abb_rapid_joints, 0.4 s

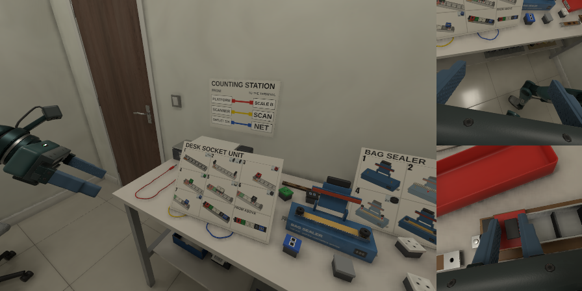R joints 105 137 -115 86 -86 33 -22, 145 -762 81, 56 -40 -73, -57 -82 2, 24. L joints 58 58 -27 102 -68 89 -17, 455 225 342, 15 -74 -66, -89 -40 24, 110. Torso joints 402. Base. Camera 121 -8 564, 91 -8 -41, -9 -100 0
T_ROB_R: MoveAbsJ [105.2,136.8,-115.1,86.2,-86.4,32.8,-21.6], vmax, fine, tool0;
T_ROB_R: g_MoveTo 24.4;
T_ROB_L: MoveAbsJ [58.4,57.7,-27.0,102.0,-68.0,89.5,-17.0], vmax, fine, tool0;
T_ROB_L: g_MoveTo 110.0;
Set_torso [402.0];
Set_base [0.0,0.0,0.0];

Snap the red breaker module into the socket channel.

T_ROB_R: MoveAbsJ [107.4,136.3,-118.2,84.1,-85.8,31.2,-23.5], vmax, fine, tool0;
T_ROB_L: MoveAbsJ [58.7,57.4,-27.3,102.1,-68.2,89.5,-16.7], vmax, fine, tool0;
Set_base [0.2,0.1,0.0];
